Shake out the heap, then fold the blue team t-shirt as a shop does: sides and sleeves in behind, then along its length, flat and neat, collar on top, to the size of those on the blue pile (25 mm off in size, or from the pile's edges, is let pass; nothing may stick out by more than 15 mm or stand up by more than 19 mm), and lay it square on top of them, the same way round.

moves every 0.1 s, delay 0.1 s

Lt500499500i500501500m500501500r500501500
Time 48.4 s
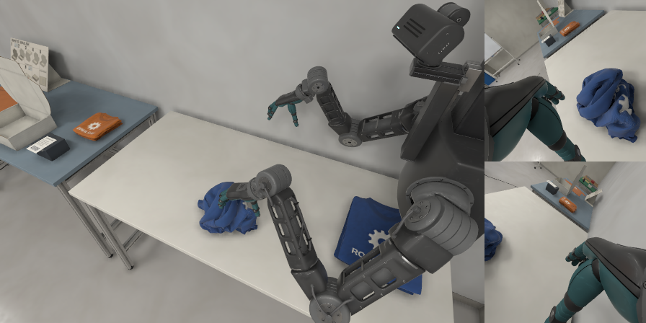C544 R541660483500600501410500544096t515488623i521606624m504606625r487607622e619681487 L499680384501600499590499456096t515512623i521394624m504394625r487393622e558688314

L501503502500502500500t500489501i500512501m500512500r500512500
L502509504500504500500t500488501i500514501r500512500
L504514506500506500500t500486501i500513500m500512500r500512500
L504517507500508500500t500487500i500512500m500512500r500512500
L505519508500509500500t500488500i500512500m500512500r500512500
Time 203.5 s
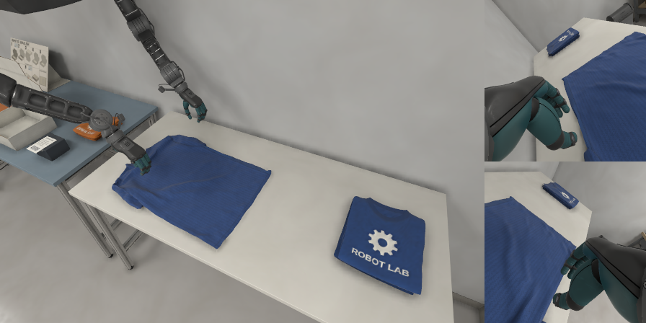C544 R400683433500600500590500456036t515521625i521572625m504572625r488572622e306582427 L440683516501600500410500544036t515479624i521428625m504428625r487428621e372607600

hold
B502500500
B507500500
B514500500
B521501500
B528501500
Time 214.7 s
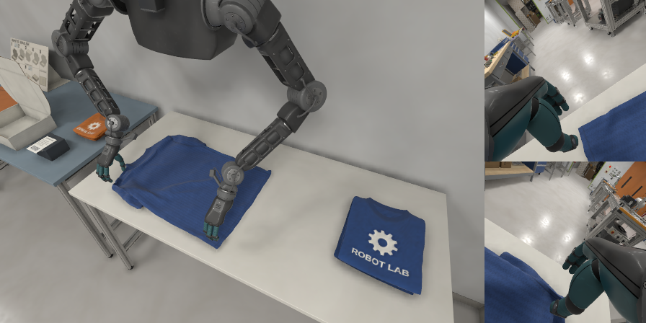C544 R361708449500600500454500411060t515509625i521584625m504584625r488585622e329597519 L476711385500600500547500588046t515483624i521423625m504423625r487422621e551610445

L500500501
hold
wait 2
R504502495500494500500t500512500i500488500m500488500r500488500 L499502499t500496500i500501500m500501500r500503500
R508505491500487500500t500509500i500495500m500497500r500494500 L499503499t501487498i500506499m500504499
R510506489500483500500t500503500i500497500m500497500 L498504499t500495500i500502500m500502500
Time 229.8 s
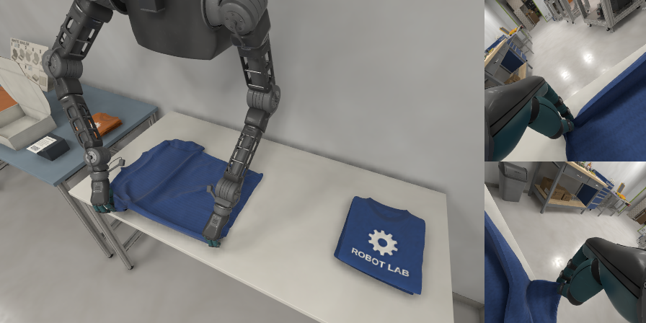C544 R366720411500600500508500400000t515537623i522548625m505544624r487547621e334605487 L472729384500600500546500589000t516461624i521447626m502453625r487453622e517623464

R500499501500501500500 L501499500e482500510
R502495502499502500500 L500497500499500500500
R504492503498503500500 L500496499498500500500
R506490505498504500500 L501495499498500500500
R506488505498504500500 L501494499498500501500e509498501
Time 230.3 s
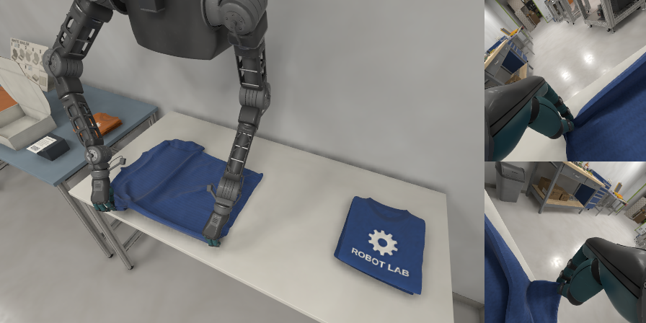C544 R367717412500600498504498400000t515537623i522548625m505544624r487547621e333605491 L472728383500600498546502589000t516461624i521447626m502453625r487453622e511623468

R506488506498504500500 L500493500
R507487506498505500500 L500493500498500501500
R508487508498505500500 L500493501498500502500
R508486509497505500500 L502493502498500502500
R510486511497505500500 L502492501498500501500
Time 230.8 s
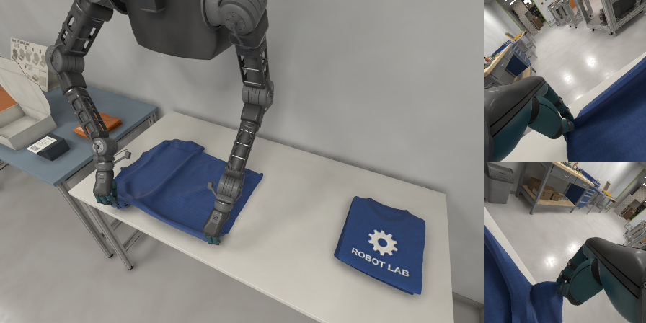C544 R371711415500600495496495400000t515537623i522548625m505544624r487547621e332604498 L472725383497600495546506588000t516461624i521447626m502453625r487453622e515621470

R510486513497506500500e499498514 L502492503497500501500
R512486516496507501500 L502492505496500502500
R514485519495508501500 L504492507496500502500
R515485522495509501500 L505491508495500503500
R514486523494509501500 L504491509494500503500
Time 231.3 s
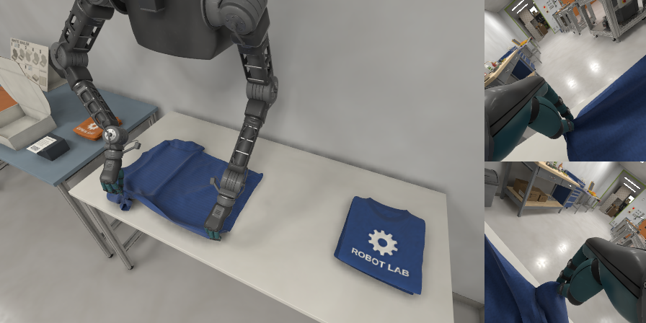C544 R377703423498599487484487402000t515537623i522548625m505544624r487547621e333604508 L473720386494599489546513588000t516461624i521447626m502453625r487453622e519618475

R516488525494509502500 L506492510494500503500
R517491528494510502500e509504518 L506493512495501503500
R518493529494510501500 L506494512495501503500
R518496530494509501500 L507495512494500503500
R518500531495509502500 L506497513494500503500
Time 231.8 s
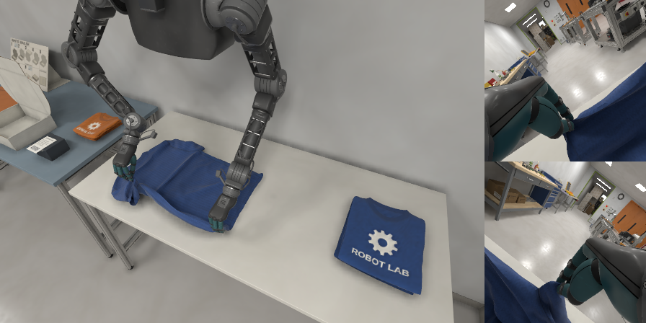C544 R385697437492597477468476408000t515537623i522548625m505544624r487547621e338606518 L476716391489597479545524586000t516460624i521447626m502453625r487453622e527614479

R518504530496509503500 L507499513494500503500
R518507528496509502500 L507500512494500503500
R516510528496508502500e520511507 L506502513495500503500
R515513527496508502500 L506504512495500503500
R514514524496508502500 L506505511495500503500e509499495
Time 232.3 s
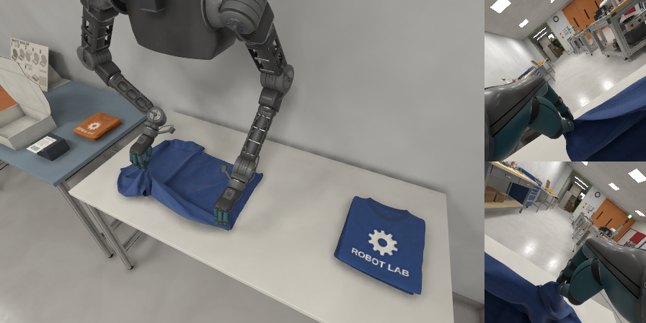C544 R393700451485595472456468416000t515537623i522548625m505544624r487547621e347611524 L479716397484594469544534583000t517460624i521447626m502453625r487453622e531611480

R513516522497508502500 L506505510495500503500
R512517519498507502500i496477488 L505506509495500503500
R510517516498506502500 L504507508496500502500
R509516513499506501500 L504507507498500501500
R508516511499506501500 L504507507498500501500
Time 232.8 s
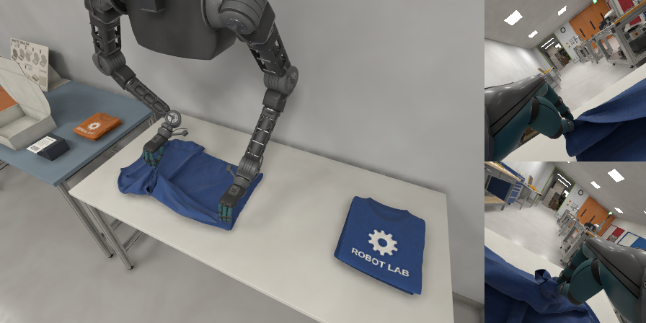C544 R400709463477592468446461425000t515537623i522548625m505543624r487547621e362618526 L482719402480590461542544579000t517460624i521447626m502453625r487453622e534612477

R507516509499505501500 L503507506498500501500
R505516508499505501500 L502508505498500501500
R504515506500505501500 L502508504498500501500
R504514505500504501500 L502507504498500501500
R505513505499504500500 L503507505499500501500
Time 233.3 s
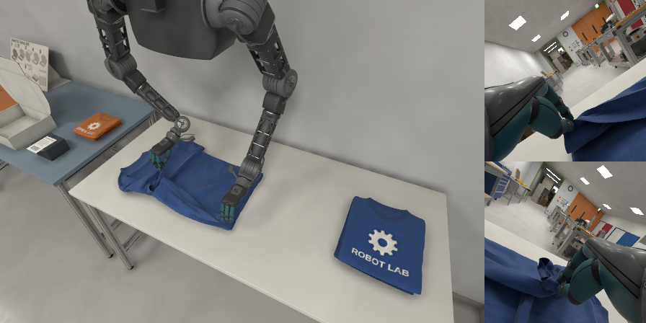C544 R402716467473591469441459431000t515537623i522548625m505543624r487547621e370621525 L483722405478588458541548578000t517460624i521447626m502453625r487453622e533613475

R504513505499504500500 L502507504499500501500
R503511504500503501500 L502505503499500501500
hold
R501501501 L500501501
hold
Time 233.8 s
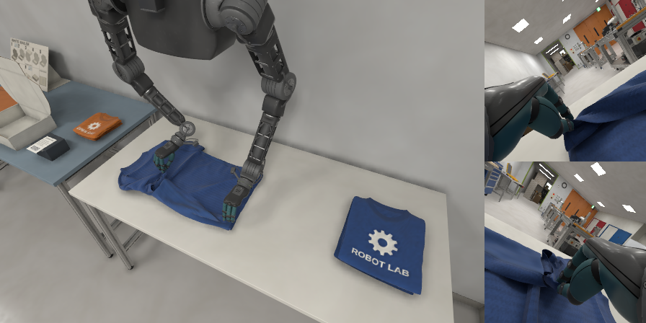C544 R404722469471591470438458434000t515537623i522548625m505543624r487547621e378623523 L484725407477587456540550577000t517460624i521447626m502453625r487453622e531615473

hold
L502499503
L504498506
L505497508
L506497509499500500500
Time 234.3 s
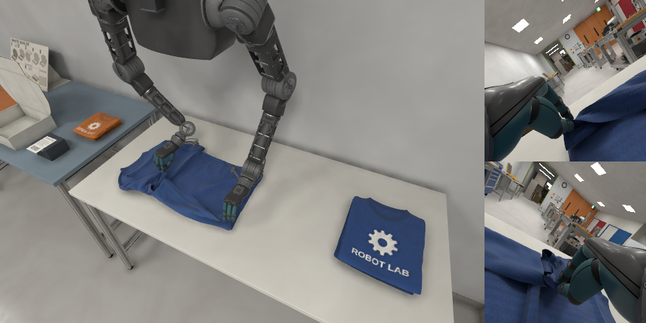C544 R404722469471591470438458434000t515537623i522548625m505543624r487547621e378623523 L485724408477587456540550577000t517460624i521447626m502453625r487453622e532614475

L507497510
L507498512
L508500513
L508501514
L508503515
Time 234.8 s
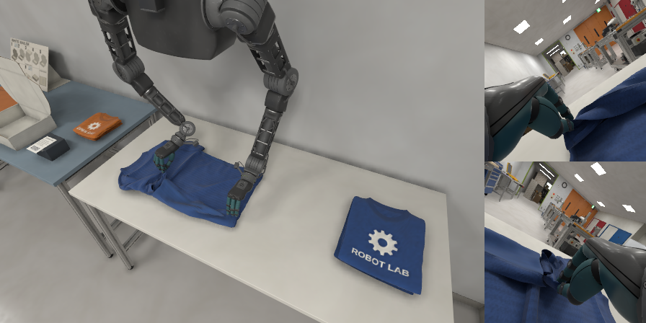C544 R404722469471591470438458434000t515537623i522548625m505543624r487547621e378623523 L489723414477586455540550576000t517460624i521447626m502453625r487453622e534612477

L508504515
L508506514
L508506513
L507505512
L505505511
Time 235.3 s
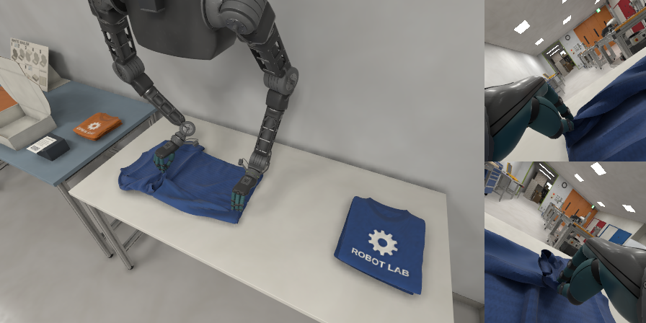C544 R404722469471591470438458434000t515537623i522548625m505543624r487547621e378623523 L492726421476586455540550576000t517460624i521447626m502453625r487453622e534612478

L503503506
L501501502
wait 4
Rt504528487i497481491m500496497r500502501
Rt502512495i499498498m499509500r499512501
Rt500491501i500517501m499520502r499524502
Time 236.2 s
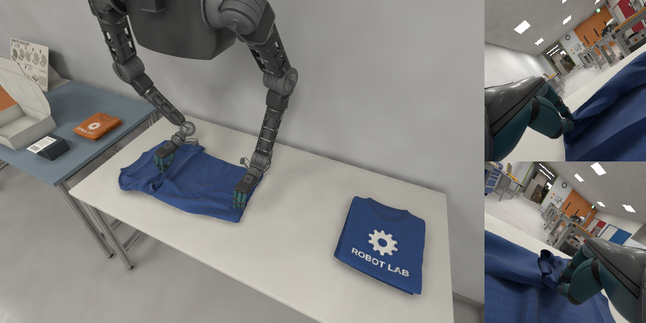C544 R404722469471591470438458434000t515537623i522548625m505543624r487548622e378623523 L494727424477586455540550577000t517460624i521447626m502453625r487453622e533612477

Rt500483502i499518500m499523502r500518500
Rt500479503i499522499m500517501r501508498
Rt500489501i500512499m500512500r501506498
Rt500497500i500505500m500506500
Rt500501500
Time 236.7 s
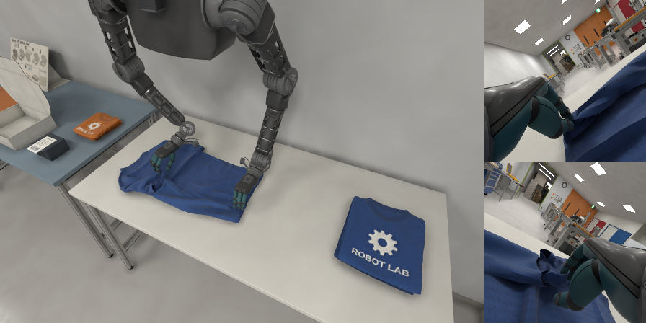C544 R404722469471591470438458434035t515520624i521572625m504569625r487569621e378623523 L494727424477586455540550577000t517460624i521447626m502453625r487453622e533612477

hold
hold
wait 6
R500492500
R500483501
R500479502e486495507
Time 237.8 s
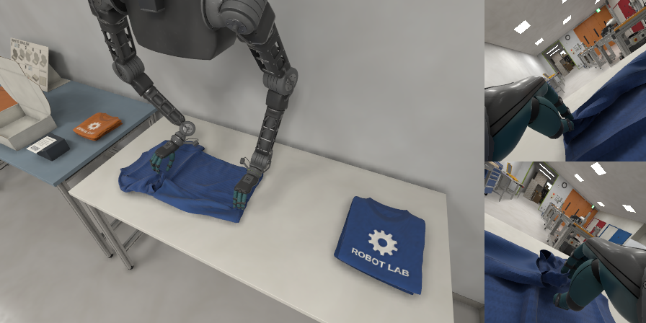C544 R404720469471591470438458434036t515521624i521572625m504572625r488573621e375622525 L494727424477586455540550576000t517460624i521447626m502453625r487453622e533612477

R500481501500500499500
R497485497502498498500
R491490494505495496500
R486491491508492494500
R484490488510491493500
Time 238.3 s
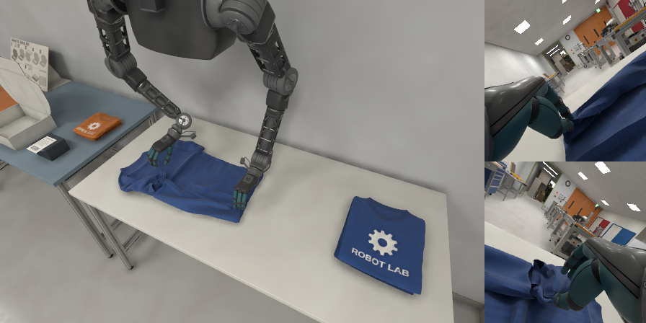C544 R402712468476593473439464429036t515521624i521572625m504572625r488573621e364618527 L494727424476586455540550576000t517460624i521447626m502453625r487453622e533612477

R484488487511490492500
R483488486512489491500
R483488487512489492500
R484489488510490492500
R488491490509492493500
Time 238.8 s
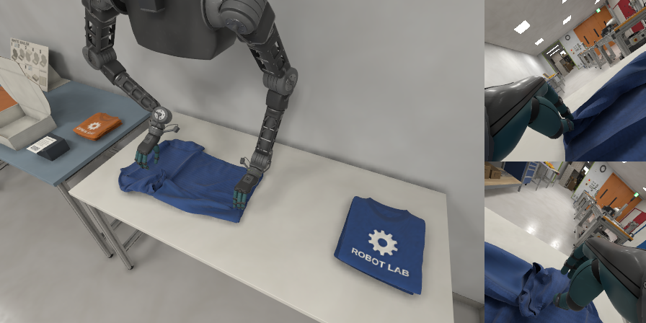C544 R394706462493599491450489414036t515521624i521572625m504572625r488573621e345608527 L494727424476586455540550576000t517460624i521447626m502453625r487453622e533612477

R490493492507494495500
R495496495504496497500
R498498498
hold
hold
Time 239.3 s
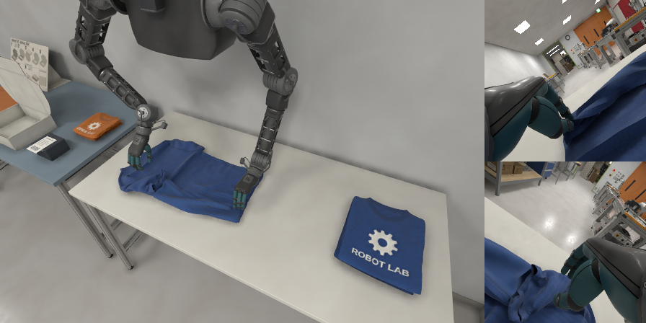C544 R391703459500600500457500410036t515521624i521572625m504572625r488573621e340605525 L494727424476586455540550576000t517460624i521447626m502453625r487453622e533612477

R502508492t500494500i500506500m500506500r500506500e503506491
R505515484500499500500
R507517478500498500500
R507517480
R506518480500499500500
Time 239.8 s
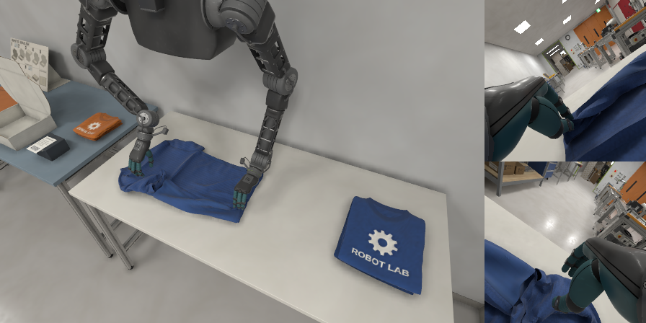C544 R393709453500600500458500409047t515516624i521578625m504578625r488579621e344610519 L494727424477586455540550577000t517460624i521447626m502453625r487453622e533612477

R506518481500498500500
R504517488
R502517496
R501520500
R502522500
